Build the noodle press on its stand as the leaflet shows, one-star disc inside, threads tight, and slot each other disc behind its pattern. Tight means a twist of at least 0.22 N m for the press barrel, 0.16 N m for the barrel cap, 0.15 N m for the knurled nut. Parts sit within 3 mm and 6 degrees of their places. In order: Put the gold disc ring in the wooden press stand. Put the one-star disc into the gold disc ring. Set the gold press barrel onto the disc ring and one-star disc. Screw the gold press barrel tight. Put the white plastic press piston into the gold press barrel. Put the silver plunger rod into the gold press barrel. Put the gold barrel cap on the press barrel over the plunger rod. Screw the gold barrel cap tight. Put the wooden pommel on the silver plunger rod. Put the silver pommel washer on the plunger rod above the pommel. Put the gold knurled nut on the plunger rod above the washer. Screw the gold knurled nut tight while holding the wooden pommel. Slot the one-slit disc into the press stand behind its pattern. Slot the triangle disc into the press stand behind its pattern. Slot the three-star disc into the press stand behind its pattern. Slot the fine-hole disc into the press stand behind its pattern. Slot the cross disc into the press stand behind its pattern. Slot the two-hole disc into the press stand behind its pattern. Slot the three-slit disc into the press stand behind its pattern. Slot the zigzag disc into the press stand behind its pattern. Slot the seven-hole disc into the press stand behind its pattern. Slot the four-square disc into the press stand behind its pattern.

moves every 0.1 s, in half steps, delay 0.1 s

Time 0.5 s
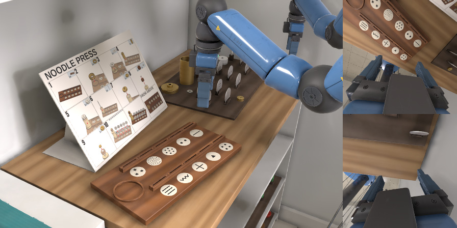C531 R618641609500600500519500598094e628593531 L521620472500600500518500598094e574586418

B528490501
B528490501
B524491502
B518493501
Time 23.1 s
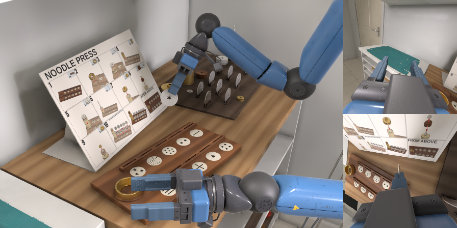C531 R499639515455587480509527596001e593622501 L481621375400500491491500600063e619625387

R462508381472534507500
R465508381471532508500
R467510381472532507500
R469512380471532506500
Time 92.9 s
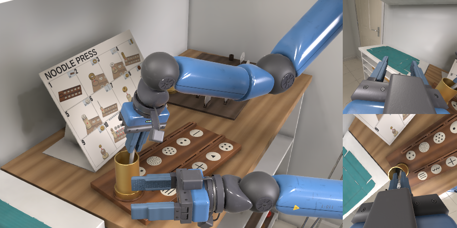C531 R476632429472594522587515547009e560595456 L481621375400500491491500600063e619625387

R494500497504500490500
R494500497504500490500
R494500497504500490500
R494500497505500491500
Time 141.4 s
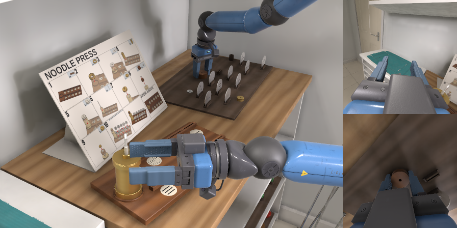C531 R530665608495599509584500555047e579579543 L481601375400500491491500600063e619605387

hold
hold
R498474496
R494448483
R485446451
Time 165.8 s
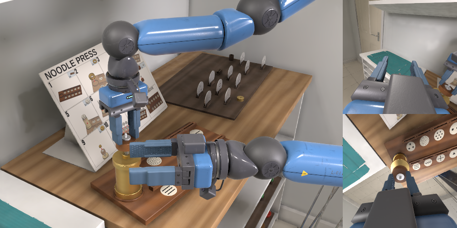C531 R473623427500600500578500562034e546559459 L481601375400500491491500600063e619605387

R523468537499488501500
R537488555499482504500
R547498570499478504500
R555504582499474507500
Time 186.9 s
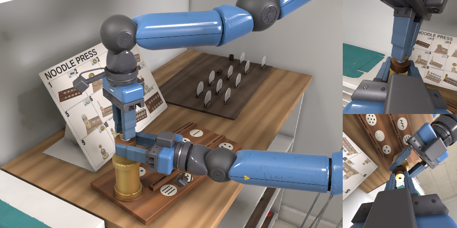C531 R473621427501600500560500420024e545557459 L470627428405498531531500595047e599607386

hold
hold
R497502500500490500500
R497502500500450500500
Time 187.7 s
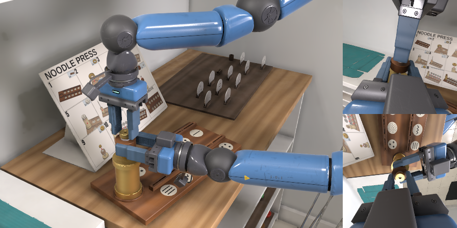C531 R473621427500600500594500465034e545557459 L470627428405498531531500595047e599607386

R496504502500390500500
R497502500500390500500
R497502500500390500500
R497502500500390500500
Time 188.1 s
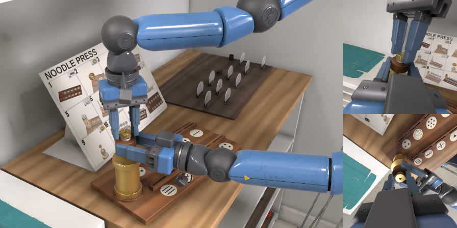C531 R473621427500600500593500536034e546558459 L470627428405498531531500595047e599607386

R497500500500390500500
R497500500501390499500
R497502500501390499500
R497502500500390500500
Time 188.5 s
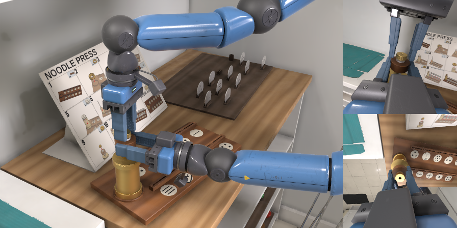C531 R473621427499600500526500597034e546558459 L470627428405498531531500595047e599607386

R497502500500388500500
R497502500500390500500
R497502500500390500500
R497502500501390499500
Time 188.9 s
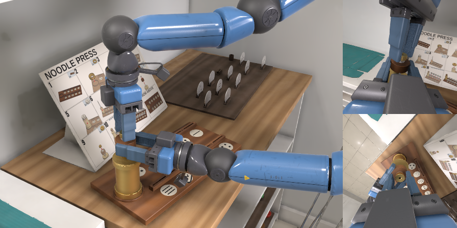C531 R473621427499600500445500584034e546559459 L470627428405498531531500595047e599607386

R497502500501390499500
R497500500500390500500
R497502500500390500500
R496502502500390500500
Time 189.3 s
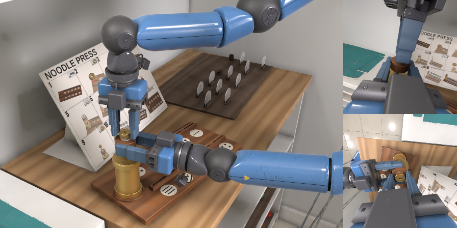C531 R473621427500600500403500525034e546558459 L470627428405498531531500595047e599607386

R497502500500390500500
R497500500500390500500
R497502500500390500500
R497502500500390500500
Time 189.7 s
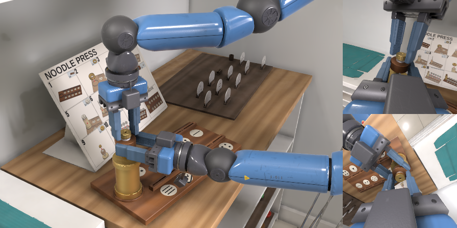C531 R473621427500600500423500437034e546558459 L470627428405498531531500595047e599607386

R497502500500400500483
R497500500500440500500
hold
hold
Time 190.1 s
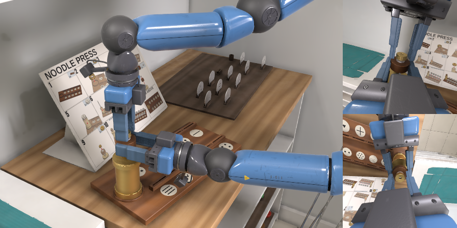C531 R473621427500600500477500403034e546558459 L470627428405498531531500595047e599607386

hold
hold
R497502500500510500500
R497502500500550500490
R497502500501590499500
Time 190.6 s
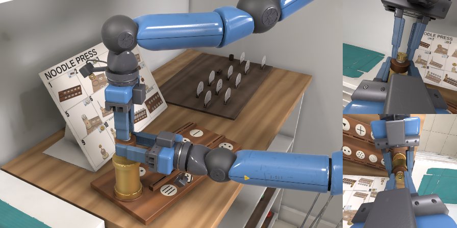C531 R473621427500600500477500403025e546558459 L470627428405498531531500595047e599607386

R497502500499608499500
R497504500500610500500
R497502500500610500500
R496502502500610500500
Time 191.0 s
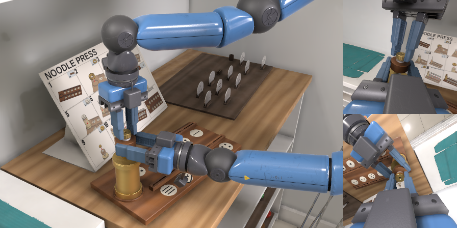C531 R473621427500600500417500445025e546558459 L470627428405498531531500595047e599607386

R496502502499610499500
R494502500500610500500
R494502500500610500500
R496502502500612500500
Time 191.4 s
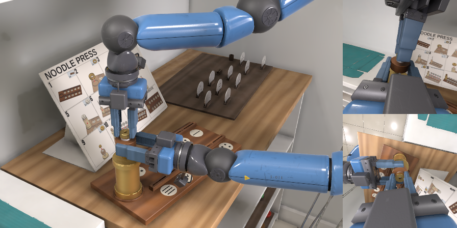C531 R473621427500600500403500524025e546558459 L470627428405498531531500595047e599607386

R497502500500612500500
R497504500500610500500
R497502500500610500500
R496502502500610500500
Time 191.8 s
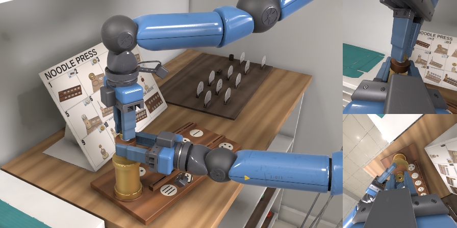C531 R473621427500600500454500589025e546558459 L470627428405498531531500595047e599607386

R496502502500610500500
R496502502501610501500
R497502500503610500500
R497504500501610499500
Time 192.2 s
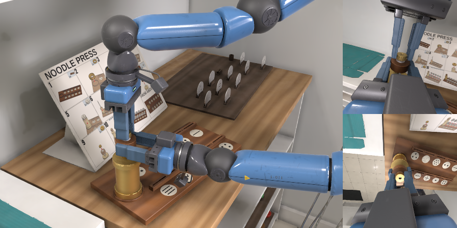C531 R473621427500600500525501597025e546559459 L470627428405498531531500595047e599607386

R497502500500610500500
R497502500500610500500
R497502500500612500500
R497502500500610500500
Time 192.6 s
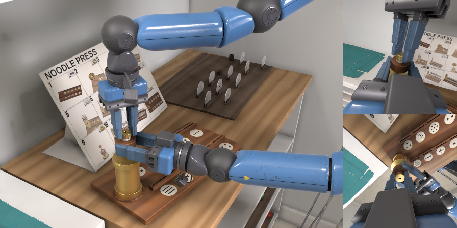C531 R473621427500600500593500537025e546558459 L470627428405498531531500595047e599607386

R497502500500610500500
R497504500500610500500
R497502500500610500500
R497502500500600500500
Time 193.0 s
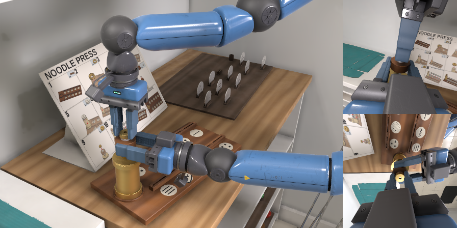C531 R473621427500600500590500456025e545557459 L470627428405498531531500595047e599607386

R496502499500560500500
R494502500500520500500
hold
hold
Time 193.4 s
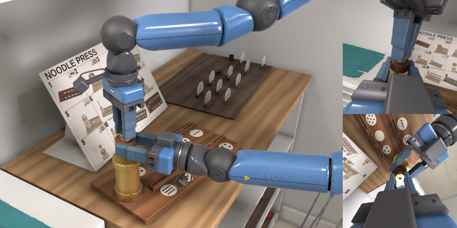C531 R473621427501600500559500420025e545557459 L470627428405498531531500595047e599607386

R497502500500500500510
hold
hold
hold
hold
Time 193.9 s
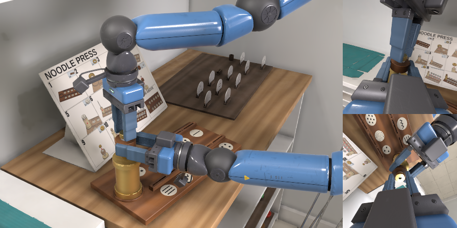C531 R473621427501600500559500419032e545557459 L470627428405498531531500595047e599607386

hold
R497502500500488500500
R497502500500448500500
R497500500500410500500
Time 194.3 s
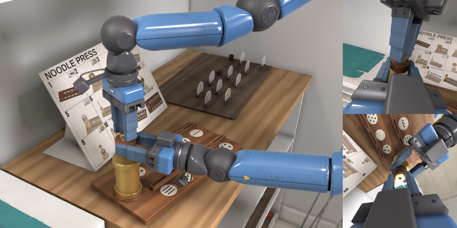C531 R473621427500600500562500422035e545557459 L470627428405498531531500595047e599607386

R497500500500394500500
R497502500500390500500
R497504500500390500500
R496504502500390500500
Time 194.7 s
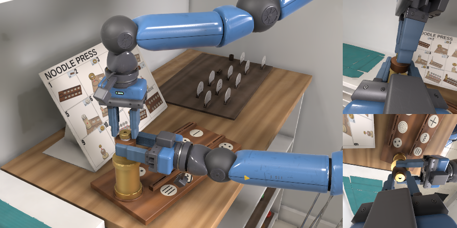C531 R473621427500600500600500495035e545558459 L470627428405498531531500595047e599607386

R496502502500390500500
R497500500500390500500
R497502500500390500500
R497502500500390500500
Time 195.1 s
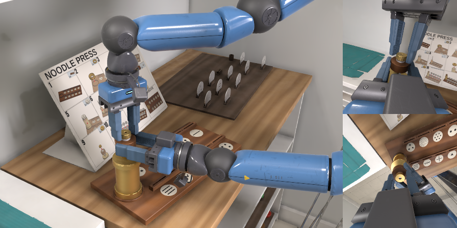C531 R473621427499600500571500571035e546558459 L470627428405498531531500595047e599607386

R497502500501390499500
R497502500501390499500
R497500500500388500500
R497500500500390500500
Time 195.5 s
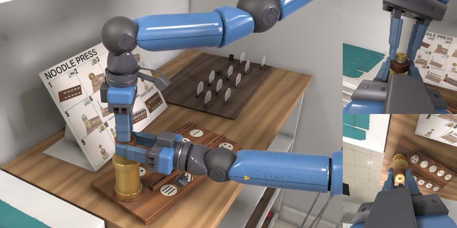C531 R473621427499600500494500600035e546558459 L470627428405498531531500595047e599607386

R497502500500390500500
R497502500500390500500
R497502500500390500500
R497502500501390499500
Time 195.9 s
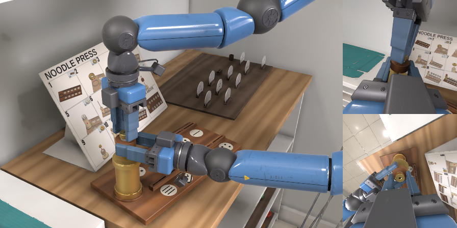C531 R473621427499600500422500563035e546559459 L470627428405498531531500595047e599607386

R497502500501390499500
R497500500500390500500
R497502500500390500500
R497502500500390500500
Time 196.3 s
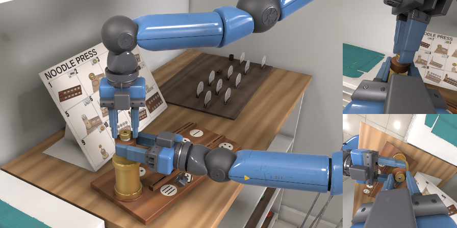C531 R473621427500600500401500484035e546558459 L470627428405498531531500595047e599607386

R497500500500390500500
R497502500500390500500
R496502502500390500500
R496502502500400500483
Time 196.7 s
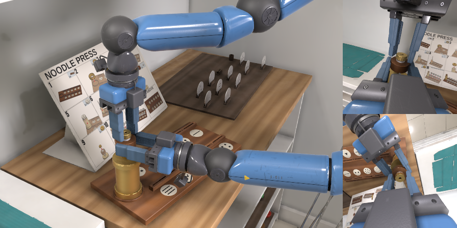C531 R473621427500600500446500416035e546558459 L470627428405498531531500595047e599607386

R497502500500440500500
hold
hold
hold
